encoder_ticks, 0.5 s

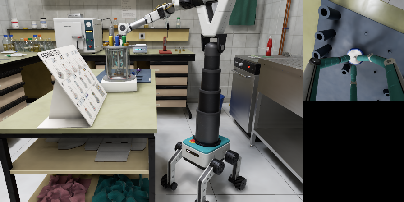R joints 107 114 -127 78 -82 60 9, 255 -713 876, 21 5 -98, -67 74 -10, 20, tips 0 -16 199, 14 8 199, -14 8 199. Torso joints 457. Base. Camera 1223 870 1157, -61 -74 -30, -77 64 0
3265,3345,606,2930,1117,2726,2147,20,0,-16,199,14,8,199,-14,8,199,457,0,0,2048

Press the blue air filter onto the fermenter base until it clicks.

3290,3341,562,2918,1117,2701,2135,20,0,-16,199,15,8,199,-14,9,200,457,0,0,2048
